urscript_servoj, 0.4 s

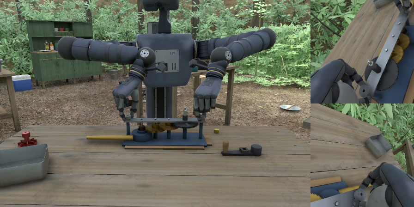R joints 99 44 -100 114 64 -105 123, 517 -234 94, 0 0 -100, 56 -83 0, 8, tips 15 30 124, 15 64 125, 7 44 64, -10 41 57, -21 41 52. L joints 103 29 -107 96 -95 44 -155, 573 19 94, 0 0 -100, -68 73 0, 9, tips 15 -30 124, 15 -63 125, 7 -44 63, -10 -42 56, -22 -41 51. Torso joints 587. Base. Camera 1305 -274 360, -95 17 -27, 18 98 -1
servoj([1.7228, 0.7600, -1.7475, 1.9931, 1.1105, -1.8379, 2.1506]) # right
rq_move(233) # right
set_thumb([0.015, 0.030, 0.124]) # right
set_index([0.015, 0.064, 0.125]) # right
set_middle([0.007, 0.044, 0.064]) # right
set_ring([-0.010, 0.041, 0.057]) # right
set_little([-0.021, 0.041, 0.052]) # right
servoj([1.7950, 0.5128, -1.8647, 1.6776, -1.6507, 0.7680, -2.7111]) # left
rq_move(231) # left
set_thumb([0.015, -0.030, 0.124]) # left
set_index([0.015, -0.063, 0.125]) # left
set_middle([0.007, -0.044, 0.063]) # left
set_ring([-0.010, -0.042, 0.056]) # left
set_little([-0.022, -0.041, 0.051]) # left
set_torso([0.587])
set_base([0.000, 0.000, 0.0000])

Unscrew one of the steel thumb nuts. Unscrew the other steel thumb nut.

servoj([1.7510, 1.0049, -1.7772, 2.1418, 0.9823, -1.3803, 1.4811]) # right
rq_move(255) # right
set_thumb([0.016, 0.047, 0.119]) # right
set_index([0.018, 0.047, 0.120]) # right
set_middle([0.007, 0.045, 0.063]) # right
set_ring([-0.010, 0.043, 0.055]) # right
set_little([-0.021, 0.041, 0.051]) # right
servoj([1.8364, 0.3817, -1.8883, 1.7569, -2.0173, 1.1471, -1.7172]) # left
rq_move(255) # left
set_thumb([0.016, -0.046, 0.119]) # left
set_index([0.018, -0.048, 0.120]) # left
set_middle([0.007, -0.045, 0.063]) # left
set_ring([-0.011, -0.042, 0.056]) # left
set_little([-0.021, -0.041, 0.051]) # left
set_base([0.000, 0.000, -0.0002])
